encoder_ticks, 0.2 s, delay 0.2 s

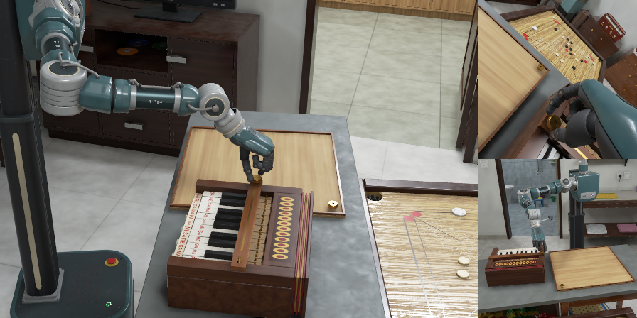R joints 41 82 -48 87 79 -46 8, 537 -498 153, 0 -1 -100, 100 -4 0, 4, tips 1 34 124, 30 61 125, 6 45 70, -10 42 62, -21 41 56. Torso joints 729. Base. Camera 311 -1855 960, 12 86 -49, 99 -12 2
2519,2979,1497,3037,2945,1524,2135,4,1,34,124,30,61,125,6,45,70,-10,42,62,-21,41,56,729,0,0,2048

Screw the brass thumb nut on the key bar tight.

2520,2977,1498,3034,2945,1522,2134,0,13,45,123,23,50,122,6,45,69,-10,42,62,-22,41,56,729,0,0,2048
